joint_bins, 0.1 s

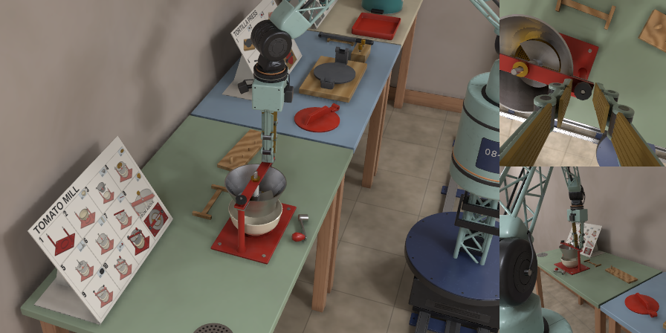R joints 47 43 90 0 47 31, 603 -624 207, 0 0 -100, -98 -20 0, 38. Torso joints 121. Base. Camera 2058 -108 1270, -75 -30 -59, -37 93 0

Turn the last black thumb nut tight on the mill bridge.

128 128 128 128 128 97 55 128 128 128 128
